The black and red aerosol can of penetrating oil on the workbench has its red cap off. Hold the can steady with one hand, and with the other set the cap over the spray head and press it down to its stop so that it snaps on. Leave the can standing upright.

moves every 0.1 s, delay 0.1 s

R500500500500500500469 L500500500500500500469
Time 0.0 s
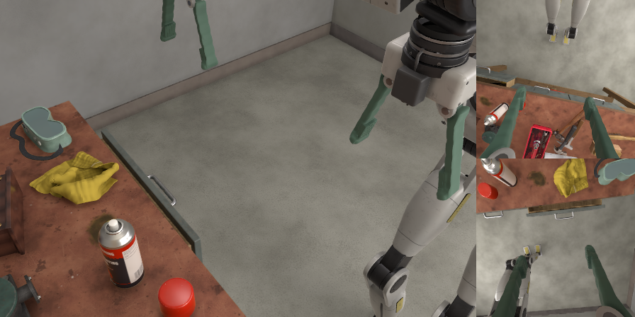C543 R473621456500600500435500576124e508525519 L553611365500600500565500424124e614516325

R500501499 L498503500502498501500
R499502497499499501500 L495507500504494501500
R498504494498499502500 L491512500507490502500
R496506491496498502500 L487515500509487503500
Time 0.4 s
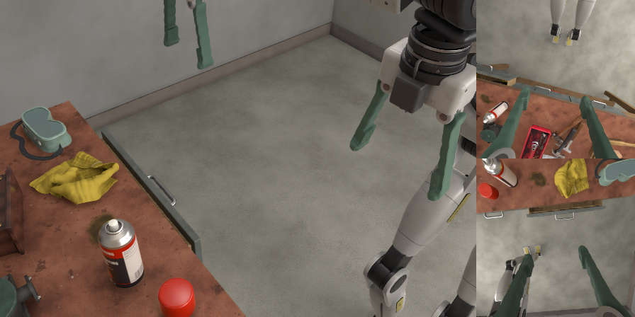C543 R473622455499600499435500576093e508526519 L550614365498600506571505429094e613520321

R495509488495497503500 L486518500510485504500
R495511486494497504500 L486519500510484504500
R495512485493497505500 L486518501511485504500
R494513484493496505500 L486518501511485504500
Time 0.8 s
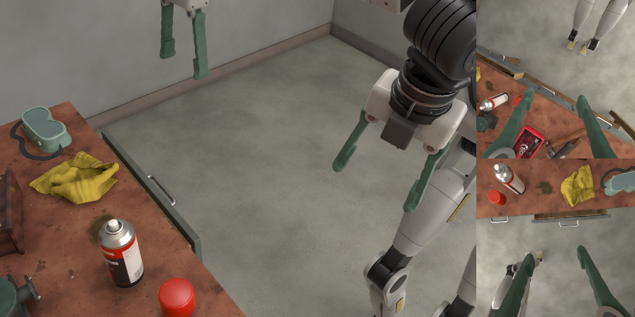C543 R471626450494599491432503573093e506529521 L545621365491598517583517446093e613528312

R494514483493496505500 L486518500510484504500
R494514483492496505500 L486518500510484504500
R493513483492496506500 L486518500511485505500
R494513484492496506500 L486519500511485505500
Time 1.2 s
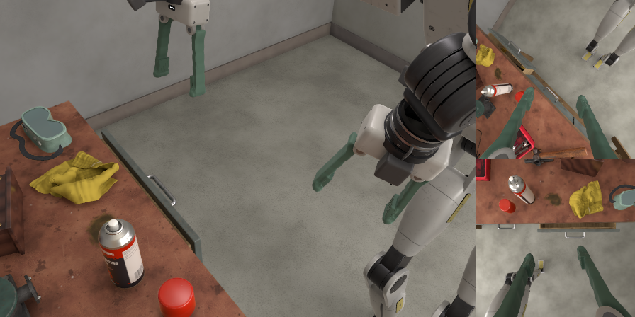C543 R468632443488597480427505568093e504535524 L539628365480594529591529471093e614540301

R494513484493496505500 L487518499511485504500
R494513484493496505500 L486518499510485504500
R494513483492496505500 L485518499510484504500
R494513484492496505500 L486518500511484504500
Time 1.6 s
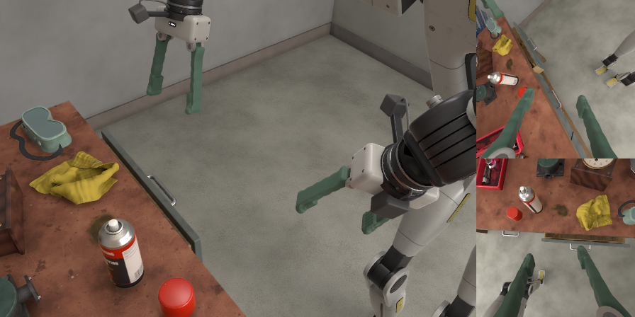C543 R466638435482593469423506563093e502541526 L533636365467587537593537497093e617553293

R494514484493496505500 L486518500511485504500
R494513484493497506500 L486518499510485504500
R494513483492497506500 L486518499510484504500e506529491
R494513484492496505500 L486518499511484504500e508530491
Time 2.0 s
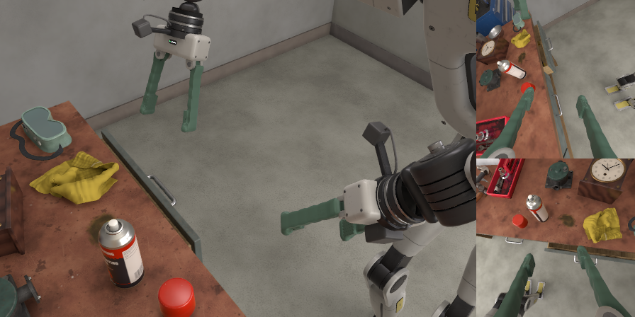C543 R463643428477588458419507558093e499548528 L527644365453578540588540524093e619567287

R494513484492496505500 L486518500511485505500e507532493
R493512483492496505500 L486518499510485505500
R494512483493496505500 L486518498510484504500
R494512483493496505500 L485517499511484504500
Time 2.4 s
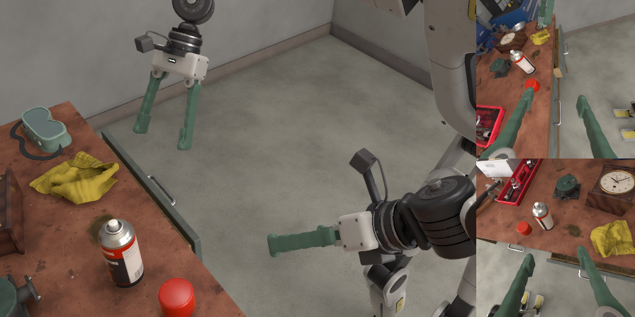C543 R460650420474580446415507552093e496556529 L520653364437568539575539553093e622584284

R494513483492496506500 L485517499511485504500
R494513484492496506500 L485517499510485504500
R494512484492496505500 L485517498510484504500
R494511483492496505500 L485517498510484505500
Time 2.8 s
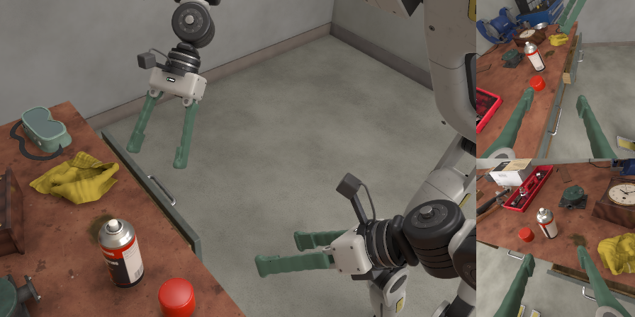C543 R458655414471572437412505546093e495561528 L514659364427559534561533572093e624595284

R494511483492496505500 L485517498510485505500
R494512483493496505500 L485516499511485504500
R494512483493496505500 L484516499511484504500
R494511483492496506500 L484516498510484504500
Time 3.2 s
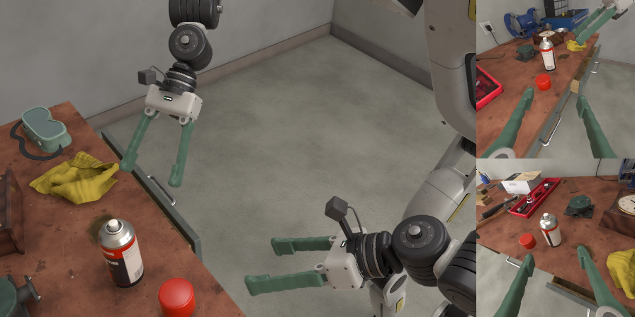C543 R456660406471563428409503541093e491566524 L507667363417550524540523588093e624610288

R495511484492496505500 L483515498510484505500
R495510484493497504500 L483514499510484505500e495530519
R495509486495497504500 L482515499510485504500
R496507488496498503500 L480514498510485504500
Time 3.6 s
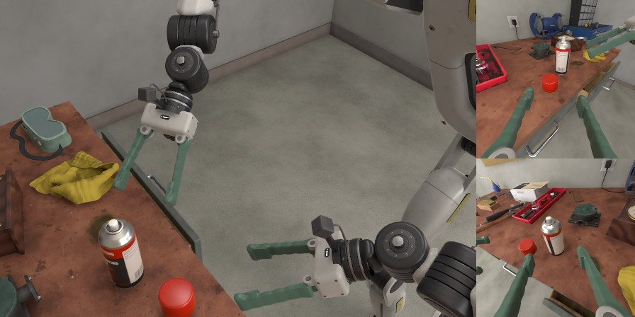C543 R453664399470554421407501536093e487572518 L500673362410542511517511598093e623624295

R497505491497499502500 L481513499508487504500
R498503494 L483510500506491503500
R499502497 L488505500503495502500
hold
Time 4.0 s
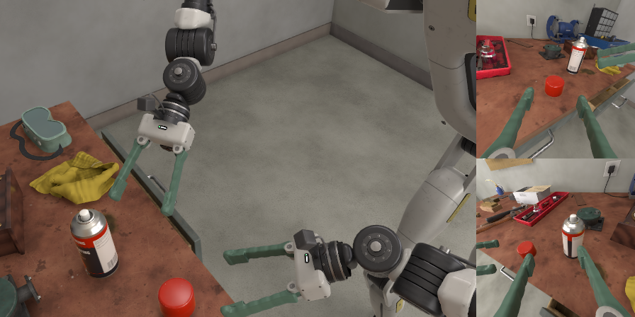C543 R452666395471550419406500534093e485574513 L492679361407538501501500600093e619634304

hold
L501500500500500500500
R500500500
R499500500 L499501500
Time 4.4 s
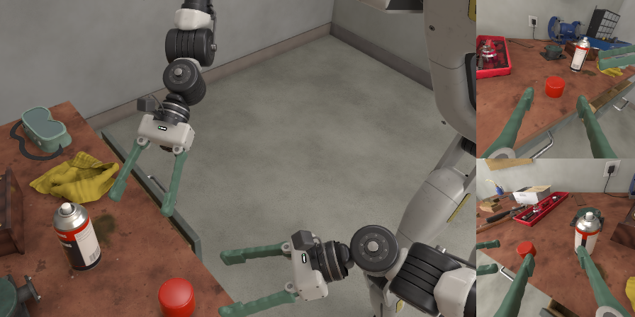C543 R452667395470550419406500534093e485574513 L492679361407537500500500600093e618635306

R495500502 L493502500
R490500504 L486505500
R480500509 L473510500
R471499513 L462515501
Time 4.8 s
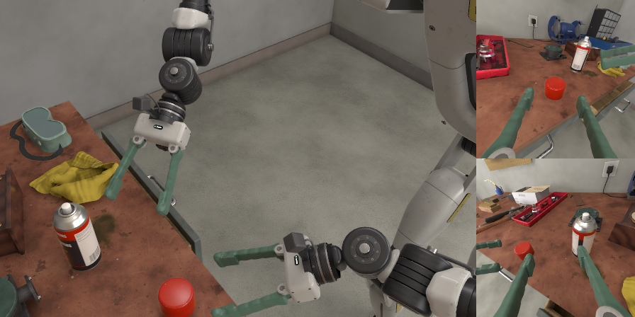C543 R449666396471550419406500534093e485574513 L487680361407537500500500600093e616635307

R466499515 L460516501
R466499515 L464514501500500500465
R474499511 L473511500
R484499507 L482507500
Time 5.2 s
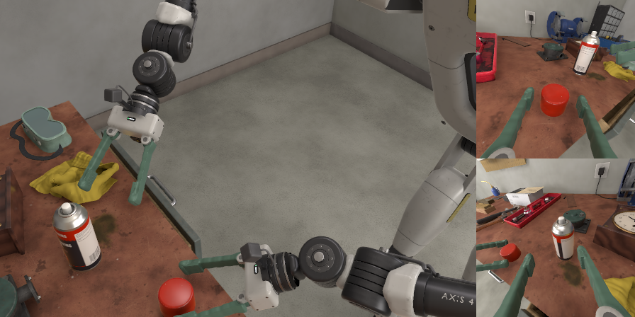C543 R435666402471550419406500534093e486575514 L471687361407537500500500600089e607636318

R493499503 L492504500
L498501500
hold
L500501500500500499495
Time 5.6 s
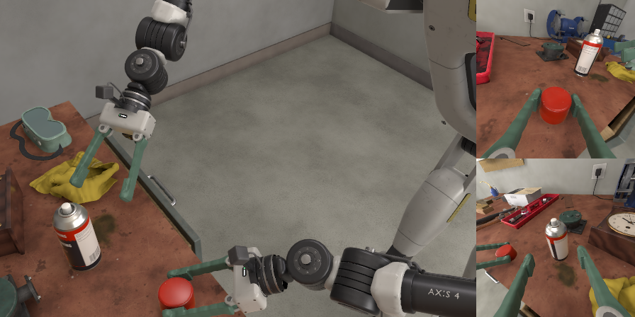C543 R432666404471550419406500534093e486575514 L468688361407537500500500600060e603636323

hold
L500500500500500500500
hold
L500500500500500500508
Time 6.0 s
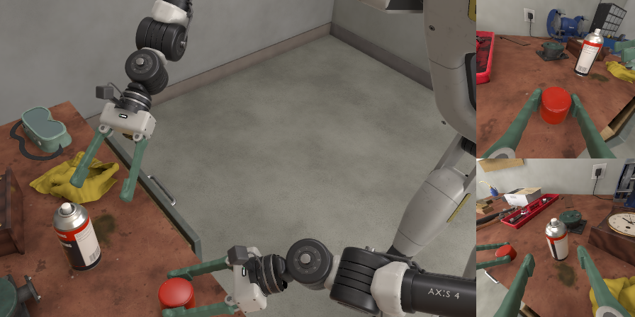C543 R432666404470550419406500534093e486575514 L468688361407538500500500600059e603636323

hold
R499501500
R498503497500501500500 L503495498
R497505491500502500500 L507489496
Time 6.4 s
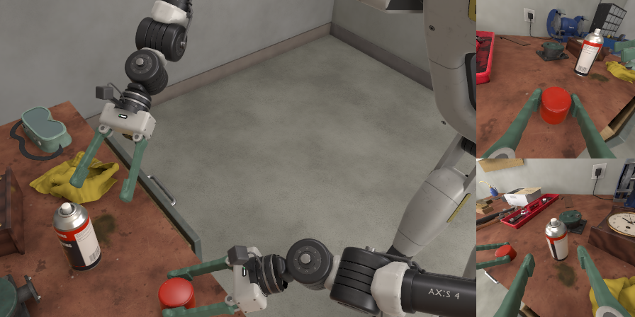C543 R432666403470550419406500534093e485575514 L468688361407538500500500600059e603636323

R494509483500505500500 L512478492
R490514477500507500500 L518470488500501500500
R486518472500509500500 L522462486500503500500
R484520470500509500500e490511459 L524458486500505500500
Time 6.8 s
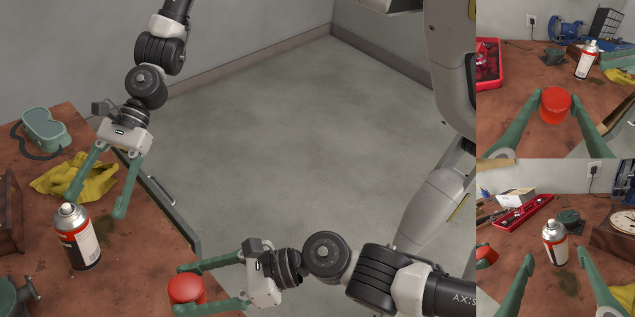C543 R429671396464550421409500541093e483577506 L474677358407538500501500600059e608633314

R486518473500507500500e492508459 L523455486500506500500
R489513480500505501460e495507468 L522455487500507500500
R491509486500503501460e498506480 L520453489500507500500
R494506491500501500460e498506485 L518452491500506500500
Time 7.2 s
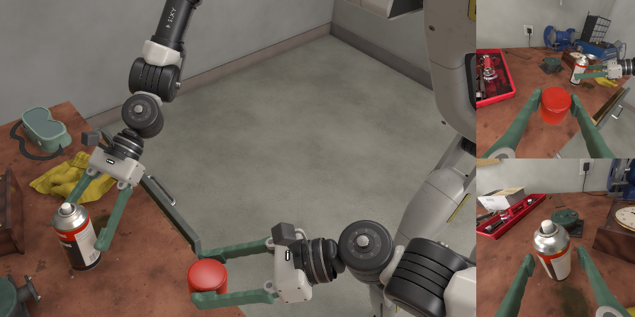C543 R423678385457550425413500550091e479581490 L484658352408537508509500600059e617624299

R497504496500500500460e499503493 L508451496501506500500
R499501498500500500460 L496453502501507500500
R499500500500500500490 L478466512500507499500e479473505
R500499500500500500490 L463482521500506499500e466481518
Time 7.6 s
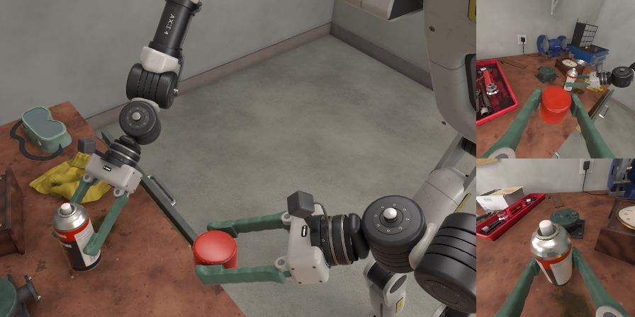C543 R422679383457550425413500550061e479583486 L484637352409537519520500598059e617609292

R502495499500500500490 L456496526500505500500e462491527
R506492498 L456505526499505500500
R517489490 L456508525499506501500
R531494484 L457512525500506500500
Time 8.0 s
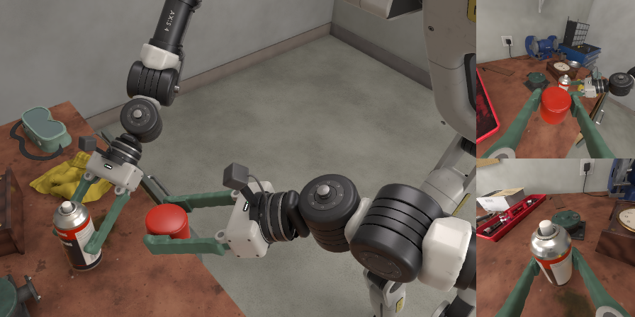C543 R424677382457550425413500550061e479581487 L467637362411538525527500596059e604606301

R540497478 L459513524500504500500
R543499477 L463512521500503501500
R540502479 L472510516500502501500
R533504483 L482507510
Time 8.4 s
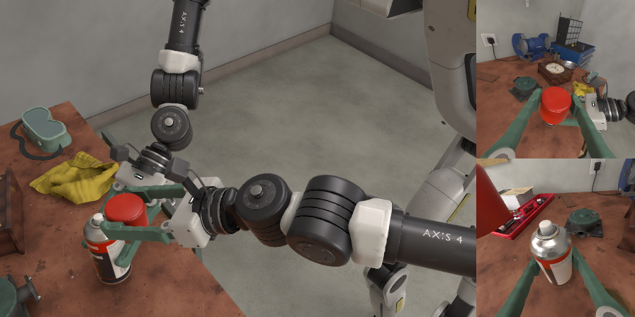C543 R441676373457550425413500550061e479579484 L450642371413538532534500594059e590606318

R521507489 L492503504
R509509495 L498501501
R503507499
hold
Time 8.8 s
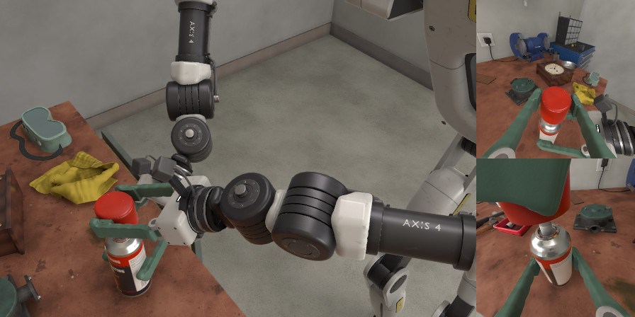C543 R448679369457550425413500550061e479581479 L447643373413537531534500594059e587606324

hold
hold
L500507500
L499515500500500500490
L499522500
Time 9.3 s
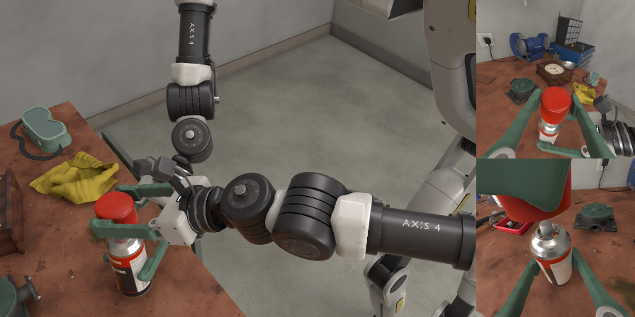C543 R449679369457550425413500550061e479582479 L447644373413538531534500594059e587606325

L500525500
L501522500
L501516500
L500511500
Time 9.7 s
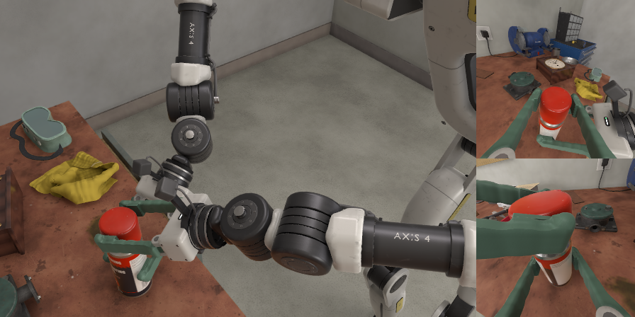C543 R449679369457550425413500550061e479582479 L447654373413537531534500594060e587612327

L500512500
L500513500
L500518500
L500522500
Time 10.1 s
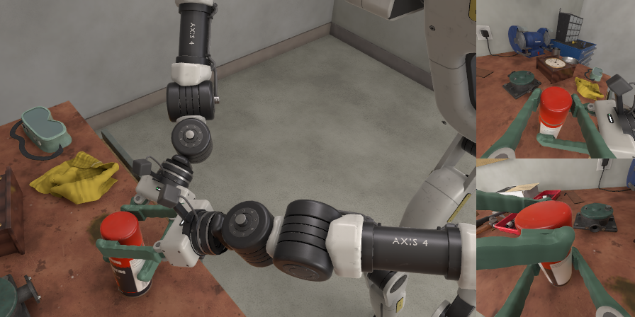C543 R449679369457550425413500550061e479582479 L447656373412536532534500594061e587613329

L500526500
L500527500
hold
hold
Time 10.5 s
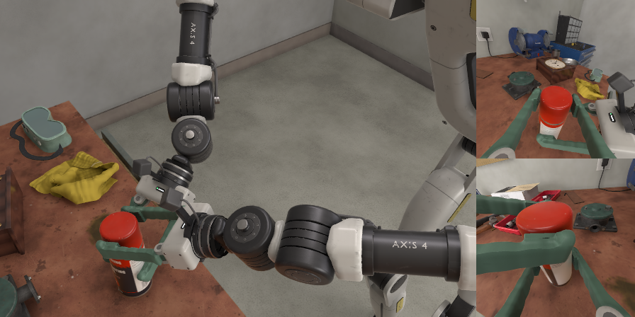C543 R449679369457550425413500550061e479582479 L447657373411534532534500594062e587615329

hold
hold
L501511499
L501504499499500496515
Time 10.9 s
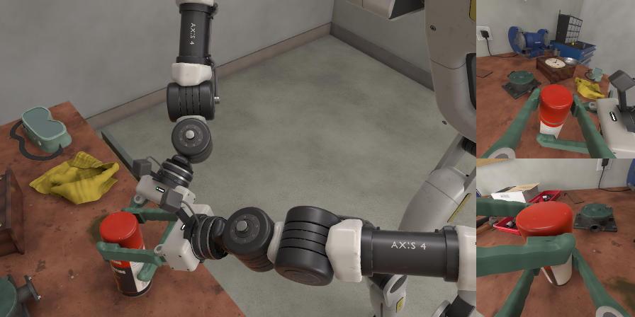C543 R449679369457550425413500550061e479582479 L447658373412534532534500594061e587615330

L500503499
L500502500
L500497501
L501497500
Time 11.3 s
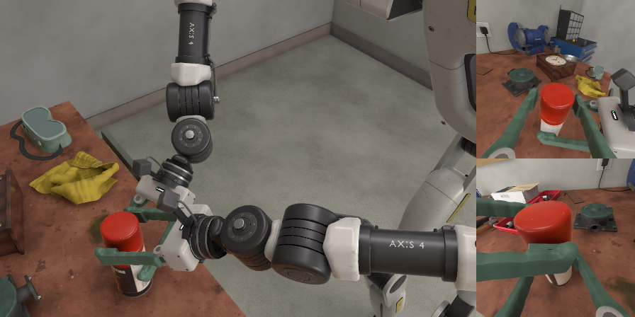C543 R449679369457550425413500550061e479582479 L447659373413537531534500594076e587614329

L501494499
L501488499
L502479500
R500500500 L503473500
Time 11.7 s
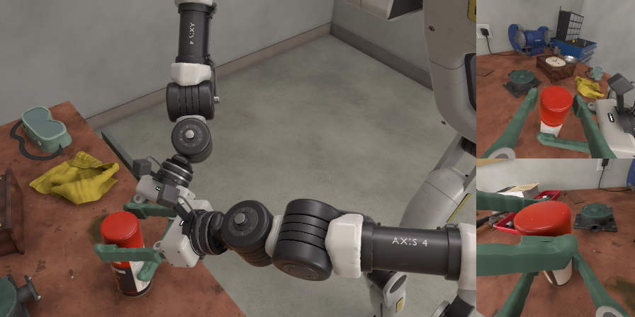C543 R448679369457550425413500550061e479582479 L447654373413537531534500594076e587611326

L502475499
L501483500
L500492500
hold
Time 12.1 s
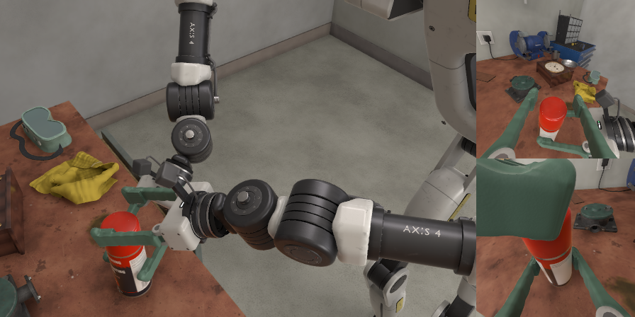C543 R449679369457550425413500550061e479582479 L448646373413538531534500594076e587607324

hold
L501501500500500500460
L501501500500500500460
L500501500500500500460
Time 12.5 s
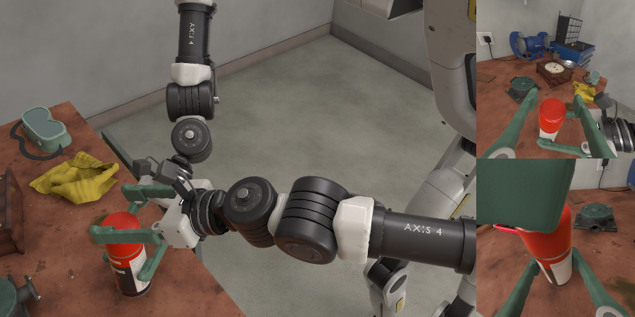C543 R448679369457550425413500550061e479582479 L448645373413538531534500594075e587607324

L500500500500500500460
L500500500500500500468
hold
hold
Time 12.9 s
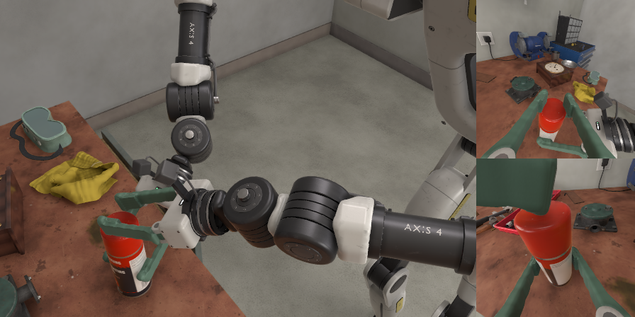C543 R448679369457550425413500550061e479582479 L448645373413538531534500594027e587607324

hold
L500501500
L500504500
L500509500
L500512500
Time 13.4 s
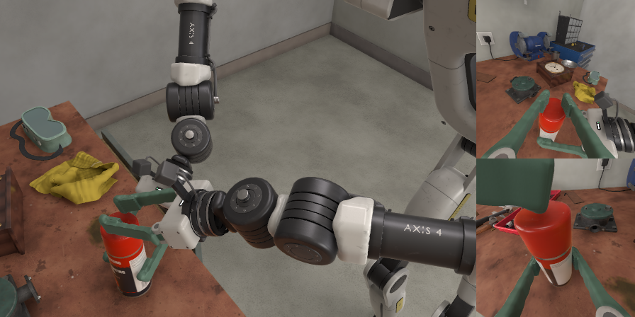C543 R448679369457550425413500550061e479582479 L448646373413538531534500594027e587607324

L500512501
L501515501
L501520500
L500525500
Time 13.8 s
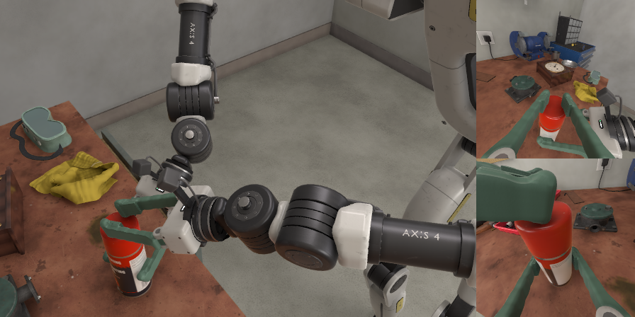C543 R448679369457550425413500550061e479582479 L448648373412536531534500594027e588609325

L500528500
L501529500
L501527500
L500518500
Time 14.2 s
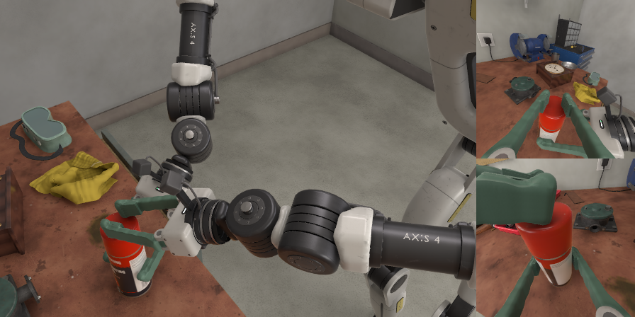C543 R448679369457550425413500550061e479582479 L448648373411534532534500594027e588611325

L500507501
L500498501
L500490501
L500489500
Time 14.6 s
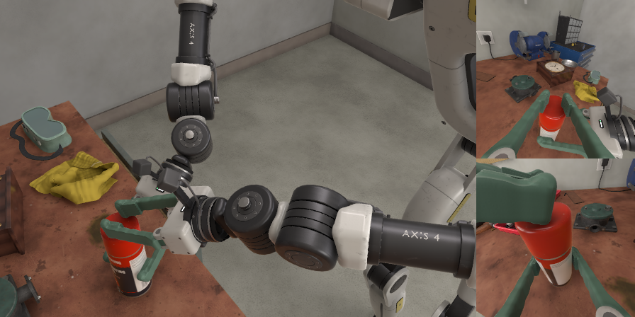C543 R448679369457550425413500550061e479582479 L448648373413537531534500594027e588609324

hold
hold
L500500500
L501500500500500500540
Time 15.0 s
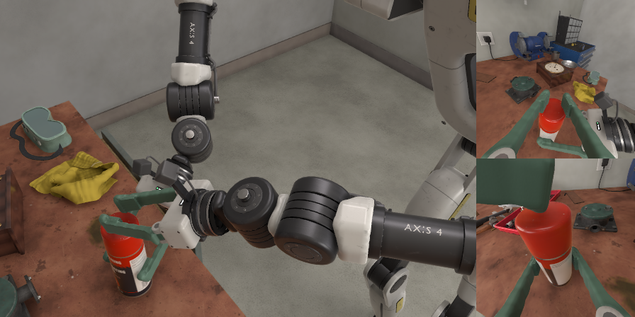C543 R449679369457550425413500550061e479582479 L448645373413537531534500594027e587607324

R500501500 L506497498500500500540
R500501500500500500524 L514494495500500500540
L526489490500500500540
R501501500 L535485486500500500540
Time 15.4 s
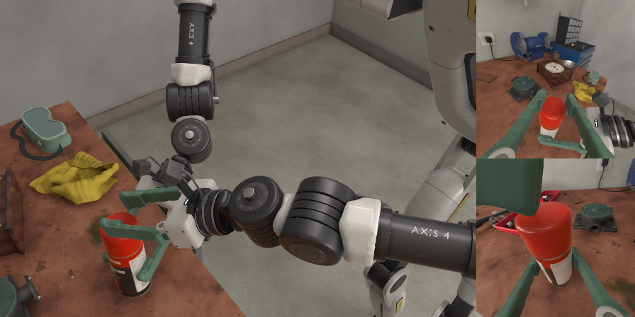C543 R448679369457550425413500550061e479582479 L451644372413538531534500594050e589607320

R504498505 L540483485500501500540
R507493512500500500540 L539484486501501500540
R512485522500500500540 L530487490501500500531
R518480531500500500540 L519492494
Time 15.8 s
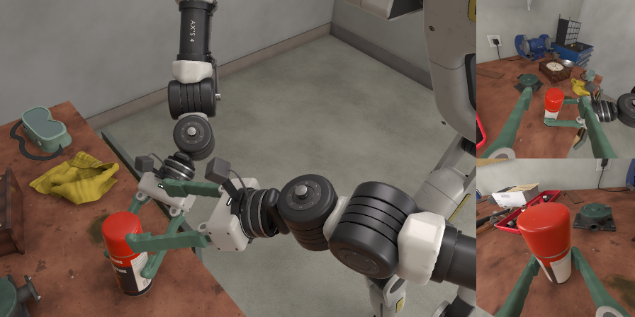C543 R450678372457550425413500550072e479581482 L467637366413537531534500594107e601606304

R520477535500500500538 L509496498500501500500
R519479534e508485541
R515483524e507490531
R510489515e505494520
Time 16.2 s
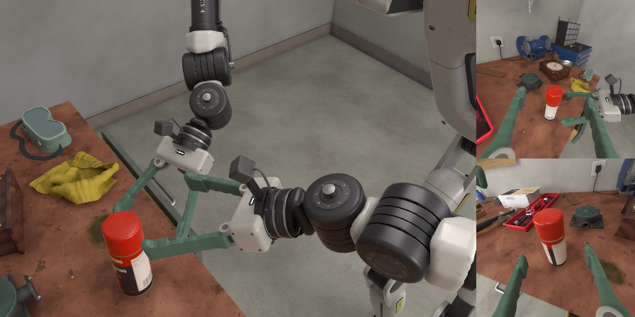C543 R458669386457550425413500550124e481575498 L472635364413537531534500594124e605605300

R505497507
R500497501
hold
hold
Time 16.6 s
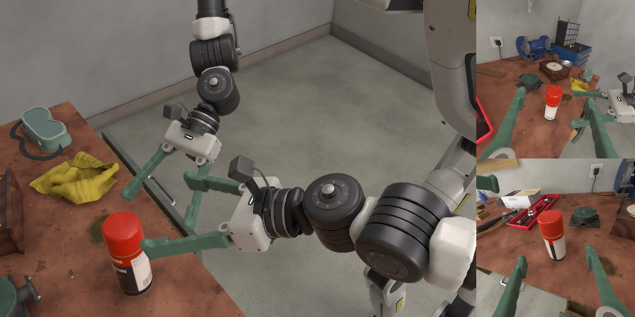C543 R460666390457550425413500550124e482573504 L472635364413537532534500594124e605605300

hold
hold
hold
hold
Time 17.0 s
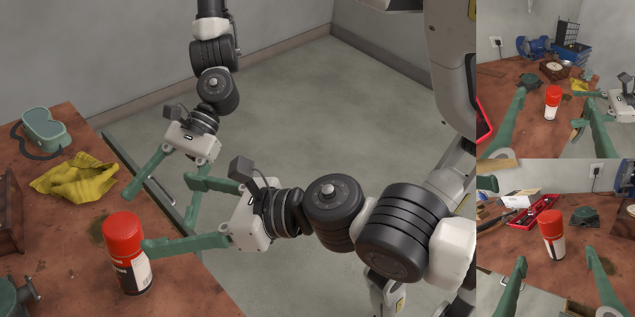C543 R460666390457550425413500550124e482573504 L472635365413537532534500594124e605605300

hold
hold
hold
hold
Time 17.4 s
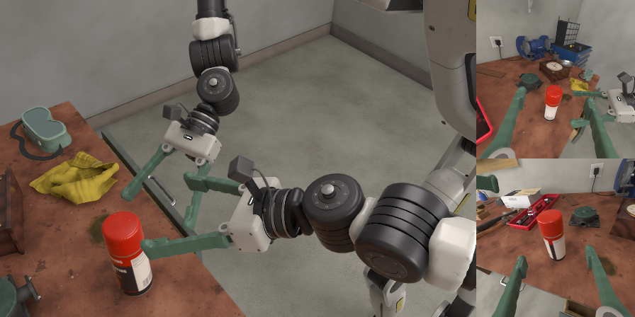C543 R460666390457550425413500550124e482573504 L472635365413537532534500594124e605605300

done
